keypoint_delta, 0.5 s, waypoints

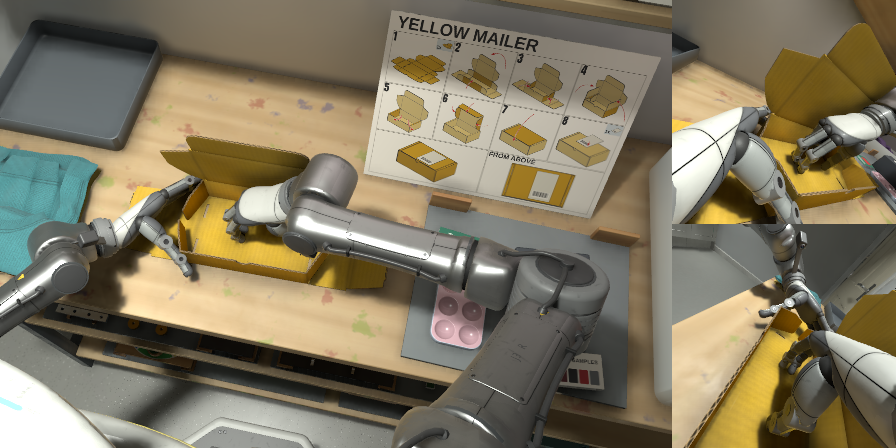R -109 952 436, -1 100 1, -97 -1 24, 67, tips 11 5 133, 26 88 135, 7 89 135, -11 44 70. L -208 931 441, 91 38 -19, -20 0 -98, 104, tips 7 26 126, 29 -155 106, 7 -148 125, -19 -156 105. Base. Camera 969, 2 90 44, 100 -2 0

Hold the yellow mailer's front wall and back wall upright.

R499510500498500498507501497t501506500i500503500m500503501r500500499 L502501500500499501499500501t502483507i501496494m499513506r500500500 B500501500
